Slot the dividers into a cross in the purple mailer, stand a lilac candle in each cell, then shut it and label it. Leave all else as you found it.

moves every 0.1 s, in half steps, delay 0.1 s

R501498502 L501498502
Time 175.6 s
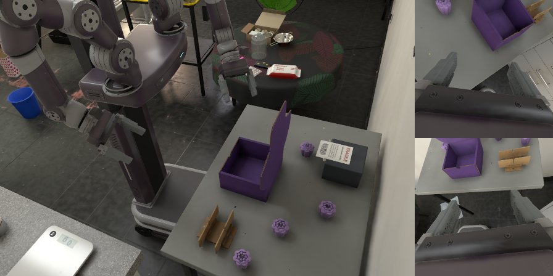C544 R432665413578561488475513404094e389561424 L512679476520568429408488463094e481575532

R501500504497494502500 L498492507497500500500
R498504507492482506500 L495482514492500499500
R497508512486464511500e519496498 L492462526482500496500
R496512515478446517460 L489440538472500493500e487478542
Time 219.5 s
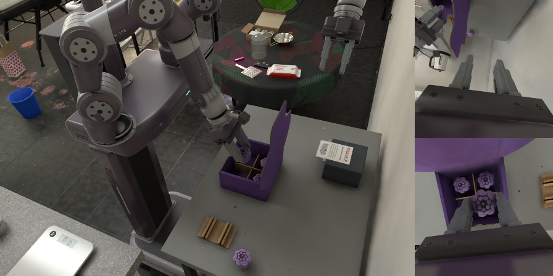C544 R507684414540590481457501410045e461567420 L569627432468571437590500455039e522569483

R499498498
hold
hold
R493504500
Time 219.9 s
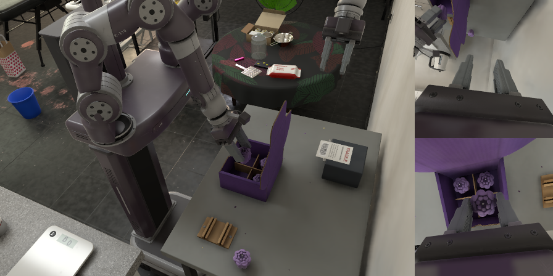C544 R507684414540590481457501410045e462567420 L569627432468571437590500455039e522569483

R487512500
R484522499500502500500
R483534500
R484546502
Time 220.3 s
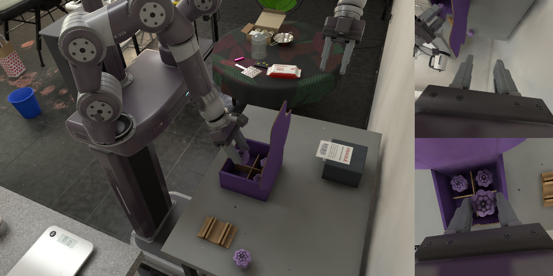C544 R505687414540590481456501410045e462569421 L569627432468571437590500455039e522569483

R488552501
R492556499
R494554499500500500500
R496546501
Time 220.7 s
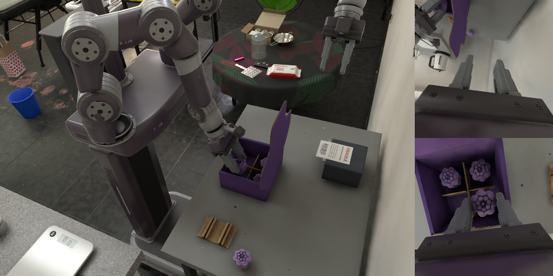C544 R503698414539590481456500410045e465579422 L569627432468571437590500455039e522569483

R498538501
R497530500
R497524500
R497516500
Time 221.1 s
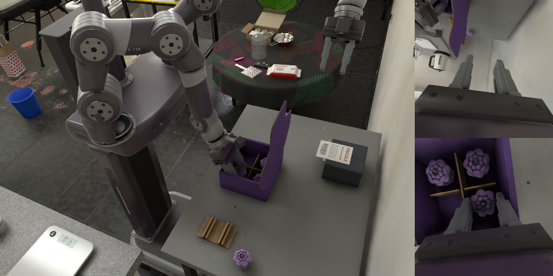C544 R503707414539590481456500410045e467587423 L569627432468571437590500455039e522569483

R497510500
hold
hold
hold
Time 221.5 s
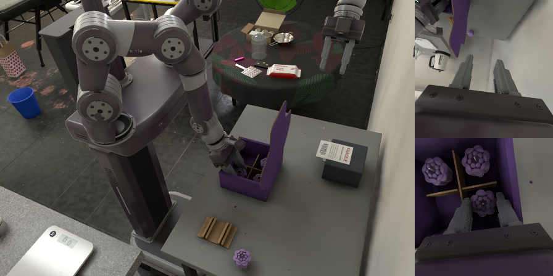C544 R503709414540590481456500410045e468589423 L569627432468571437590500455039e522569483

R494504499501500502504
hold
R499498498
R497492500
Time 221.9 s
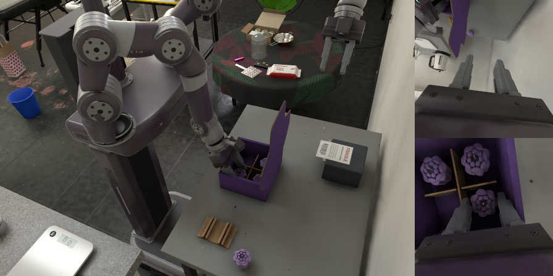C544 R503710414539590481456500410049e468590423 L569627432468571437590500455039e522569483

R497478500
R498462501
R500448500
R500436500
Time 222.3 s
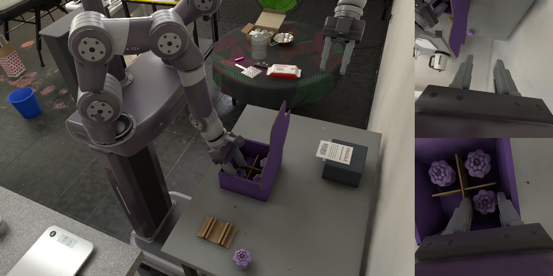C544 R503704414539590481456500410049e467586422 L569627432468571437589500455039e522569483

R498432491500502500500
R498440477498506501500
R497458452498512501500
R494478425500518500500
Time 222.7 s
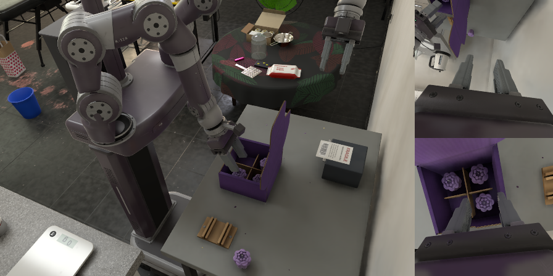C544 R503691411539590480453500412049e462574420 L569627432468571437589500455039e522569483

R488496401500522500529
R485508386498526501500
R486512381498528501500
R484514379497528500500
